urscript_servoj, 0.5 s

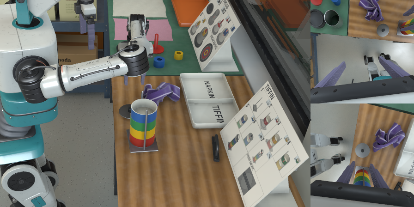R joints 103 12 -99 86 103 -85 -6, 455 -5 190, 0 -1 -100, 98 -19 0, 55. L joints 108 58 -81 129 113 -103 74, 319 220 280, 0 0 -100, 0 -100 0, 128. Torso joints 384. Base. Camera -53 -1406 1222, 32 73 -61, 93 -35 7
servoj([1.7971, 0.2014, -1.7326, 1.5075, 1.8030, -1.4806, -0.1051]) # right
rq_move(145) # right
servoj([1.8765, 1.0155, -1.4067, 2.2459, 1.9694, -1.7934, 1.2890]) # left
rq_move(0) # left
set_torso([0.384])
set_base([0.000, 0.000, 0.0000])

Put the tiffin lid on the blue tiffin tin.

servoj([1.6111, 0.0710, -1.8442, 1.3917, 1.6594, -1.3124, -0.0774]) # right
servoj([1.8753, 1.0162, -1.4070, 2.2466, 1.9684, -1.7916, 1.2885]) # left
